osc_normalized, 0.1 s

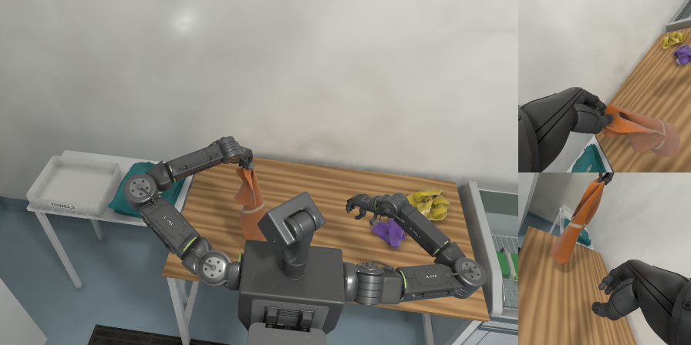R 458 -250 430, 12 13 -98, 68 71 18, 22, tips 13 22 104, 18 57 105, 3 57 105, -10 57 102, -24 59 92. L 515 155 560, 5 0 -100, -95 32 -5, 0, tips 20 -45 101, 18 -59 105, 6 -43 106, -10 -47 102, -24 -48 92. Base. Camera -552 45 1651, 69 4 -72, 9 -100 3

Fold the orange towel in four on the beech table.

[0.000, 0.000, 0.000, 0.000, 0.000, 0.000, 0.44, 0.000, 0.000, 0.000, 0.000, 0.000, 0.000, 0.000, 0.000, 0.000, 0.000, 0.000, 0.000, 0.000, 0.000, 0.000, 0.001, -0.007, 0.001, 0.003, 0.001, -0.067, 1.00, 0.000, 0.000, 0.000, 0.000, 0.000, 0.000, 0.000, 0.000, 0.000, 0.000, 0.007, 0.000, 0.000, 0.000, 0.000, 0.000, 0.000, 0.000]
